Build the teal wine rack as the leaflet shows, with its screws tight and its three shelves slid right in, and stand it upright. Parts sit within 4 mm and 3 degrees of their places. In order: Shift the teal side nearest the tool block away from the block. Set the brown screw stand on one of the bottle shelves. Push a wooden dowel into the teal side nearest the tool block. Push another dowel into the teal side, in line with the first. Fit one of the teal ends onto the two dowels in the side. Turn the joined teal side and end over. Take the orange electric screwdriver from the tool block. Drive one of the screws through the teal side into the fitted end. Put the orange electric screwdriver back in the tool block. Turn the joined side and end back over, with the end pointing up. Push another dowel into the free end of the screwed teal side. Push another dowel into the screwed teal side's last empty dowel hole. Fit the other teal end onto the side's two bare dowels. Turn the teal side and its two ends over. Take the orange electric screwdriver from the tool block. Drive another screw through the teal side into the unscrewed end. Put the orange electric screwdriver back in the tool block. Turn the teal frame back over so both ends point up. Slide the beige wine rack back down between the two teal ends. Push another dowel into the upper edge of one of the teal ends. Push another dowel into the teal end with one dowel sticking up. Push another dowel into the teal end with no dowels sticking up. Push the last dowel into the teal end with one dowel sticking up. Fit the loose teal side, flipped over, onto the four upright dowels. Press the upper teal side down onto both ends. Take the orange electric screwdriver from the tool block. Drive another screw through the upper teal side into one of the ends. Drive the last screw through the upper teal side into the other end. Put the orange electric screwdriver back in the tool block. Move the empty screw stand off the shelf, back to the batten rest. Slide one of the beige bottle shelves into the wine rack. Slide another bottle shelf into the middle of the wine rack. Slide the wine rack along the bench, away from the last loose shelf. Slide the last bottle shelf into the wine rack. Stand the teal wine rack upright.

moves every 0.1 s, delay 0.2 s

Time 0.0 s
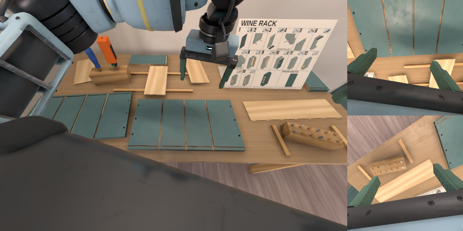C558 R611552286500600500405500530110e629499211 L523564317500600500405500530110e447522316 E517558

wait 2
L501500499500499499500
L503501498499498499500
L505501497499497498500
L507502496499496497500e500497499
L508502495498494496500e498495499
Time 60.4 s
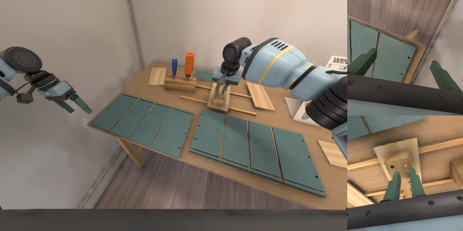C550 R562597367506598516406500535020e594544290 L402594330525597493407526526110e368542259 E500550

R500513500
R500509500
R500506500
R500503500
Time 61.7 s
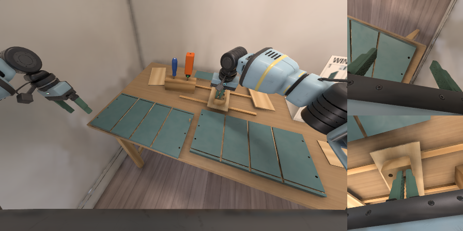C550 R562603367506598516406500535006e594547290 L402594330525597493407526526110e368542259 E500550

hold
hold
hold
hold
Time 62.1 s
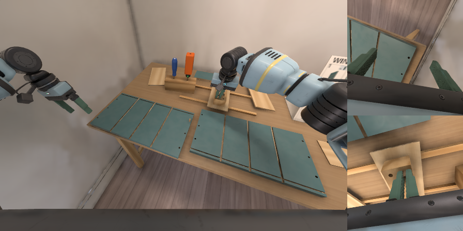C550 R562603367506598516406500535006e594547290 L402594330525597493407526526110e368542259 E500550

R500495500
R500489500
R500478500
R499470499e501483500
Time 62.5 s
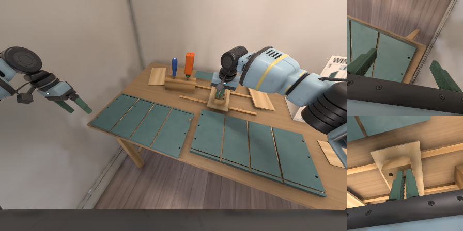C550 R562601367506598516406500535006e594546290 L402594330525597493407526526110e368542259 E500550

R493468492e504481499
R486473483
R478483472
R471492463
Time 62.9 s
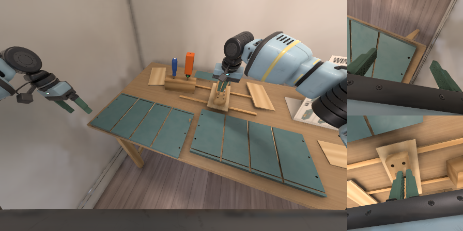C550 R559588364506598517406500535006e596540290 L402594330525597493407526526110e368542259 E500550

R467499458
R466500457
R466501456e502499499
R466501456e498497501
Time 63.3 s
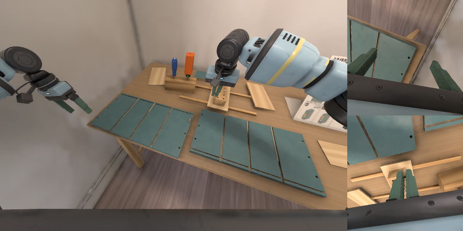C550 R546586347507598517406500535006e600540288 L402593330525597493407526526110e368542259 E500550

R466500456e494500503
R465500457e489501505
R465500457e486499506
R466500457e483499507
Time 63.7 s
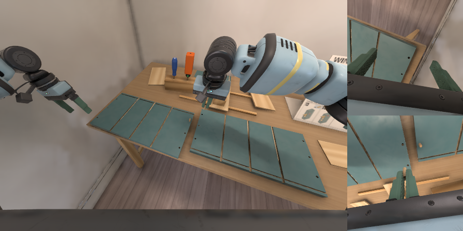C550 R531586328507598517406500535006e598539289 L402593330525597493407526526110e368542259 E500550

R466501457e479500508
R467501457e477498508
R470505461
R475513468
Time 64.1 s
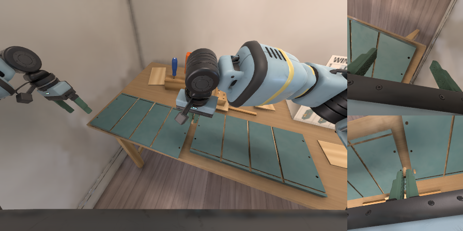C550 R517587310507598517406500535006e589538292 L402593330525597493407526526110e368542259 E500550

R483527479
R492537490499500501500
R497533496
R500523499
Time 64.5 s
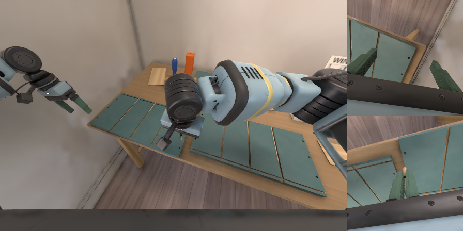C550 R509597300507598516406500535006e582544294 L402593330525597493407526526110e369542259 E500550

R500511500
R500504500
hold
hold
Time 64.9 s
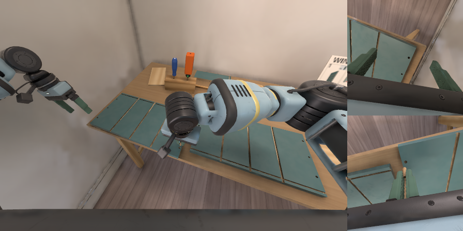C550 R509603300506599516406500535006e582548294 L402593330525597493407526526110e368542259 E500550

R499505500
R498510499
R498513499
R498512500
R500510502
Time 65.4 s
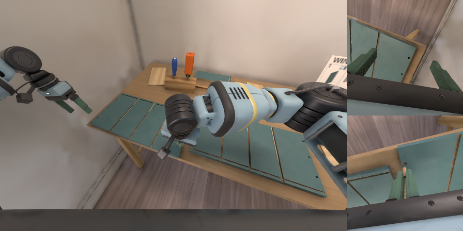C550 R508606300506599516406500535006e582550294 L402593330525597493407526526110e368542259 E500550

R501508503e501500500
R501508502
R501509501
R501512501
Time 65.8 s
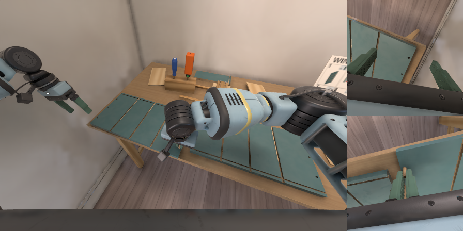C550 R508610301506599516406500535006e582551294 L402593330525597493407526526110e368542259 E500550

R501516500
R501518500
R501518500
hold
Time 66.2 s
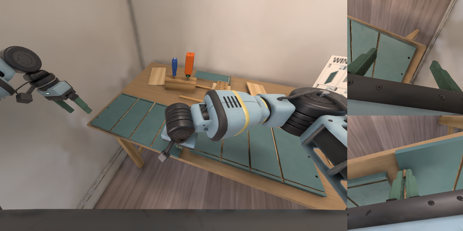C550 R508613301506598517406500535006e582553294 L402593330525597493407526526110e368542260 E500550

R501515500
hold
hold
R501506500
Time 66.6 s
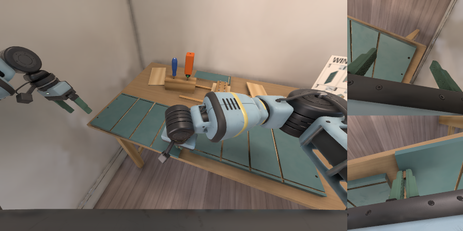C550 R508613301506598517406500535006e581554294 L402593330525597493407526526110e368542260 E500550

R500499501
R500498501
hold
R500497500
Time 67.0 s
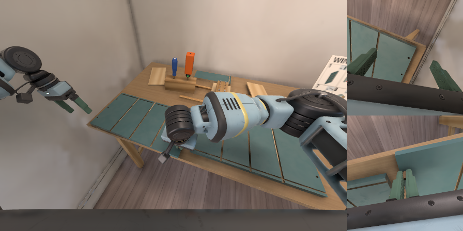C550 R508613300506598516406500535006e582553293 L402593330525597493407526526110e368542259 E500550

hold
R500500500
hold
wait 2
R500500500500500500514
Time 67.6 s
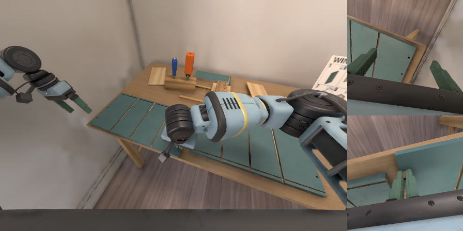C550 R508613301506599516406500535006e582554293 L402593330525597493407526526110e368542259 E500550

R500499500
R500498500
R500498499
hold
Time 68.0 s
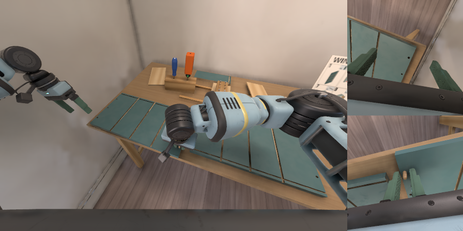C550 R508613301506599516406500535020e582553293 L402593330525597493407526526110e368542259 E500550

R500500500
R500499500
R500497500
R500494500
R500488500
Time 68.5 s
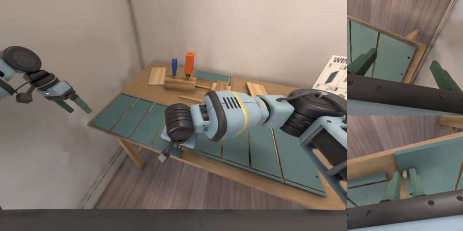C550 R508612301506599516406500535020e582553293 L402593330525597493407526526110e368542259 E500550

R500483500
R500484501
R500489500
R500495500
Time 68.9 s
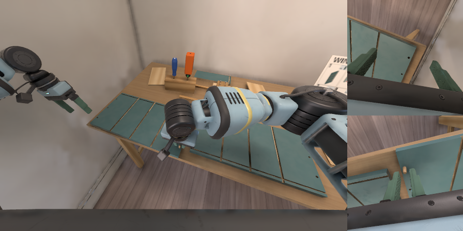C550 R508607301506599516406500535020e582550294 L402593330525597493407526526110e368542259 E500550

R500498500
hold
hold
R500494500
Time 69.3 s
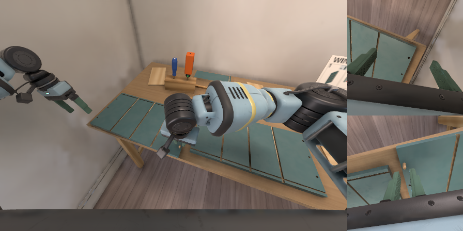C550 R508605301506599516406500535020e582549294 L402593330525597493407526526110e368542259 E500550

R500487500
R500482501
R500483500
R500489500
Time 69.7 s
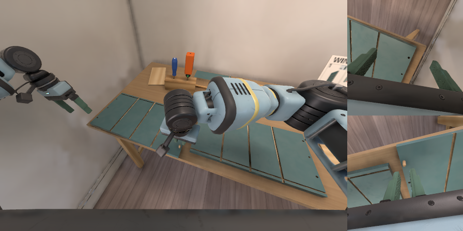C550 R508600301506599516406500535020e582547294 L402593330525597493407526526110e368542259 E500550

hold
hold
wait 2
B500498500
B500495500
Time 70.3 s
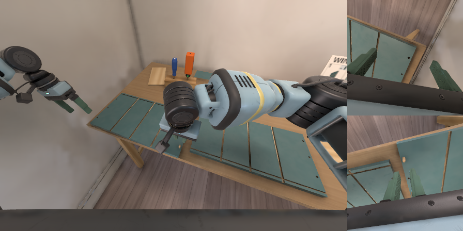C550 R508597301506599516406500535020e582546294 L402593330525597493407526526110e368542259 E500550

B500493500
B500491500
B500489500
B500486500
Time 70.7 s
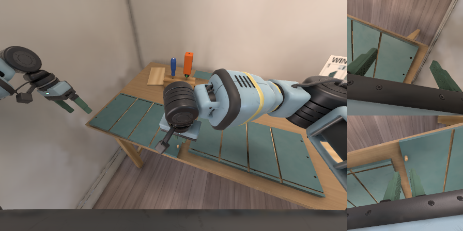C550 R508597301506599516406500535020e582546294 L402593330525597493407526526110e368542259 E500550

B500484500
B500482500
B499480499
B499478499
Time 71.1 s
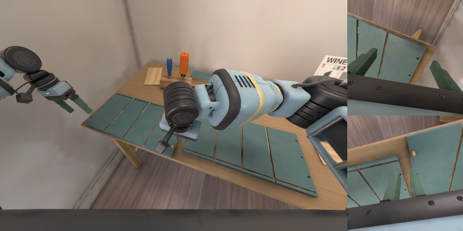C550 R508597301506599516406500535020e582546294 L402593330525597493407526526110e368542259 E500550

B500476500
B500474500
B500473500
B500471500
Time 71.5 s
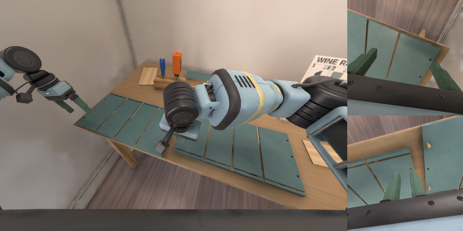C550 R508597301506599516406500535020e582546294 L402593330525597493407526526110e368542259 E500550

B500469500
B499467499
B499466499
B500465500
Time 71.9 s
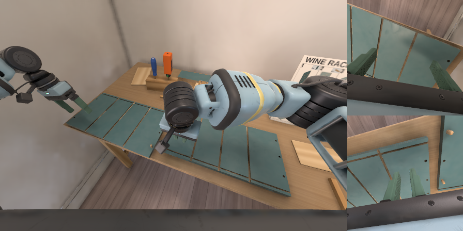C550 R508597301506599516406500535020e582546294 L402593330525597493407526526110e368542259 E500550

B500464500
B500463500
B499462499
B499461499
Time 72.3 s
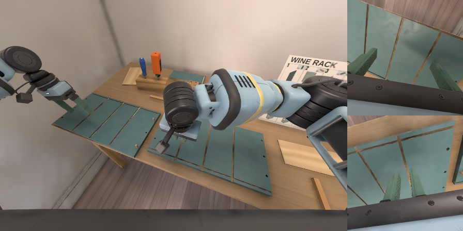C550 R508597301506599516406500535020e582546294 L402593330525597493407526526110e368542259 E500550

B499461499
B500460500
B500459500
B500459500
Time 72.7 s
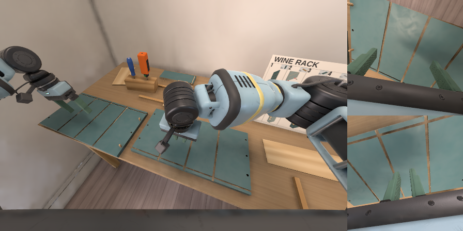C550 R508597301506599516406500535020e582546294 L402593330525597493407526526110e368542259 E500550

B500459499
B499459499
B499459500
B500460500
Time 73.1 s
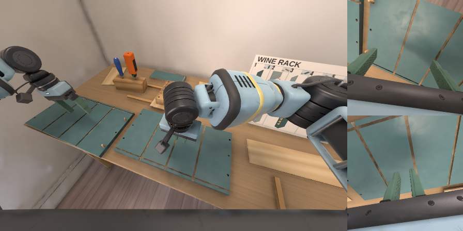C550 R508597301506599516406500535020e582546294 L402593330525597493407526526110e368542259 E500550

B500460500
B499461499
B499461499
B500462499
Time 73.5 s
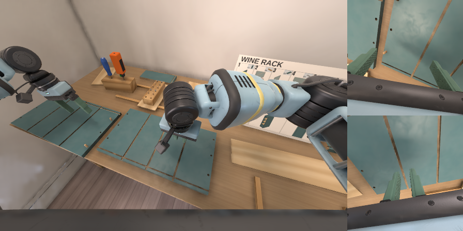C550 R508597301506599516406500535020e582546294 L402593330525597493407526526110e368542259 E500550

B500463500
B500464500
B500465500
B499466500
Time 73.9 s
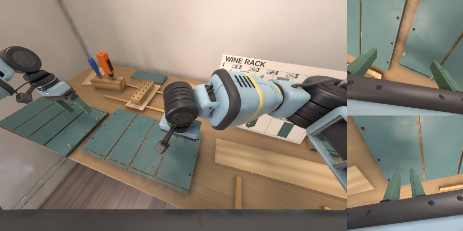C550 R508597301506599516406500535020e582546294 L402593330525597493407526526110e368542259 E500550

B499467499
B500469499
B500471500
B500472500
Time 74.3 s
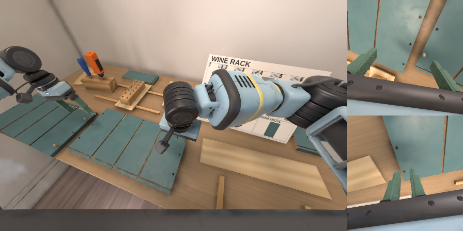C550 R508597301506599516406500535020e582546294 L402593330525597493407526526110e368542259 E500550

B500474500
B500476500
B499478500
B499480499
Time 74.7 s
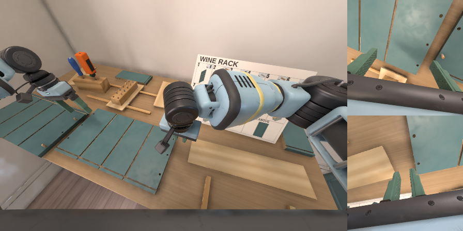C550 R508597301506599516406500535020e581546294 L402593330525597493407526526110e368542259 E500550

B500482499
B500484500
B500487500
B500489500
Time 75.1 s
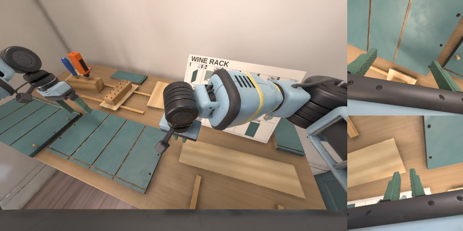C550 R508597301506599516406500535020e582546294 L402593330525597493407526526110e368542259 E500550

B500491500
B500493500
B500495500
hold
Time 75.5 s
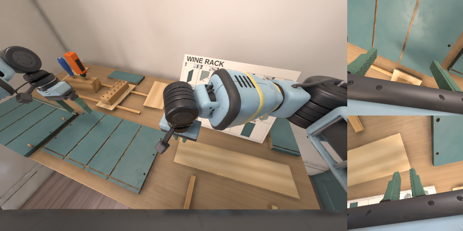C550 R508597301506599516406500535020e582546294 L402593330525597493407526526110e368542259 E500550

hold
hold
R500493500500500500517
R500483500500500500537
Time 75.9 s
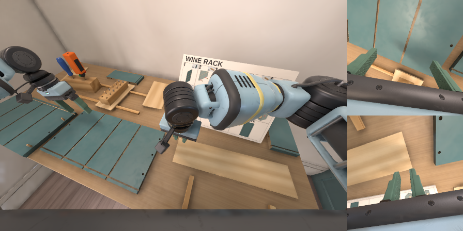C550 R508597301506599516406500535020e582546294 L402593330525597493407526526110e368542259 E500550

R500468500
R500457500500500500537e499473500
R500450501e498459498
R500447501500500500528e499454495 Le500499500
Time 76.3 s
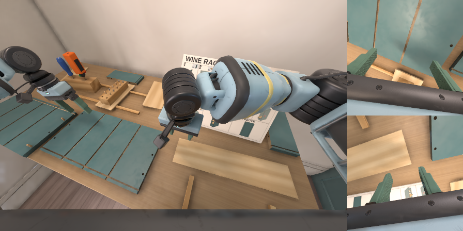C550 R508585301506599516406500535069e581539294 L402593330525597493407526526110e368542259 E500550

R500446500e499452492
R500447500500500500519e498455490
R501449501500499500500e500454486
R504453502499497499500e502462486
